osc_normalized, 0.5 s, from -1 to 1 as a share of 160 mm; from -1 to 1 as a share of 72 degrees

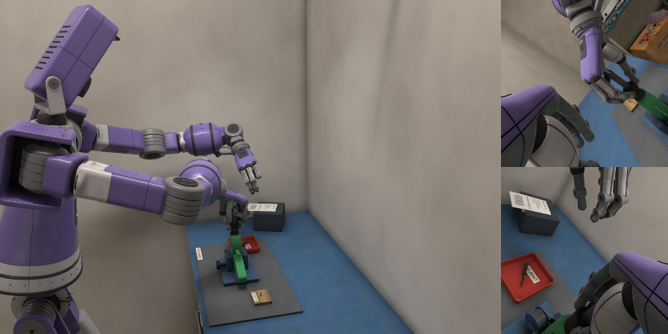R 489 40 170, 0 1 -100, 94 35 0, 20, tips 14 29 124, 24 62 124, 6 65 126, -10 43 55. L 588 153 235, 28 -32 -91, 18 94 -28, 23, tips 15 -28 124, 23 -66 126, 7 -66 125, -10 -40 66. Base. Camera 209 -1286 771, 24 93 -29, 96 -26 -4

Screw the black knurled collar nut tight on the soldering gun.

[0.002, -0.010, 0.227, 0.000, 0.000, 0.000, 0.47, -0.033, -0.101, 0.023, 0.007, 0.040, 0.006, 0.001, 0.067, 0.022, 0.000, 0.000, 0.000, 0.000, 0.000, 0.000, 0.000, 0.000, 0.000, 0.53, 0.000, 0.000, 0.000, 0.000, 0.000, 0.000, 0.000, 0.000, 0.000, 0.000, 0.000, 0.000, 0.000, 0.000, 0.000]
